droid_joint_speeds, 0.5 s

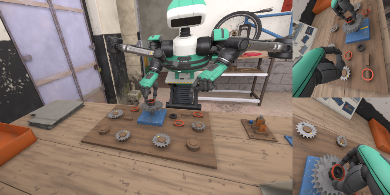R joints 118 45 -109 123 62 -88 104, 485 -140 122, 0 -3 -100, 90 -43 1, 24, tips 14 19 124, 15 71 125, 6 45 62, -10 42 56, -22 42 51. L joints 92 60 -75 117 93 -64 -3, 464 109 156, -1 2 -100, -50 87 2, 0, tips 33 -78 94, 29 -110 121, 6 -40 64, -10 -38 59, -22 -37 54. Torso joints 216. Base. Camera 1054 43 421, -85 -31 -43, -29 95 -10

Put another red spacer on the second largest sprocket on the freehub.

[0.00, 0.00, 0.00, 0.02, 0.00, -0.01, 0.02, 0.91, 0.002, -0.002, 0.000, 0.000, 0.000, 0.000, 0.000, 0.000, 0.000, 0.000, 0.000, 0.000, 0.000, 0.000, 0.000, 0.00, 0.00, 0.00, 0.00, 0.00, 0.00, 0.00, 1.00, 0.000, 0.000, 0.000, 0.000, 0.000, 0.000, 0.000, 0.000, 0.000, 0.000, 0.000, 0.000, 0.000, 0.000, 0.000, 0.000, 0.000, 0.000, 0.000]
